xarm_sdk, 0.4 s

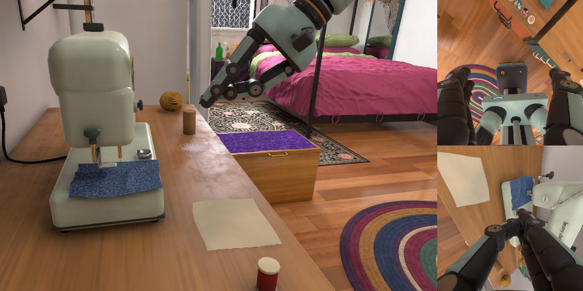R 215 -672 196, 36 -55 -75, 41 -63 66, 0, tips 0 22 173, 15 25 191, -15 23 191. L 528 -6 372, 0 0 -100, 0 -100 0, 152, tips 0 92 177, 15 -91 178, -15 -91 178. Camera 690 -418 320, -81 -46 -36, -50 86 4
right.set_servo_cartesian([214.7, -672.4, 195.7, 138.9, 0.2, 33.0])
right.set_gripper_position(0)
right.move_thumb(0.0, 22.0, 172.8)
right.move_index(15.2, 24.7, 191.4)
right.move_middle(-15.2, 23.1, 191.3)
left.set_servo_cartesian([528.0, -5.7, 371.7, -179.9, -0.1, 0.1])
left.set_gripper_position(850)
left.move_thumb(0.0, 92.0, 176.6)
left.move_index(15.2, -90.6, 178.0)
left.move_middle(-15.2, -90.6, 178.0)

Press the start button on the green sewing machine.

finish()
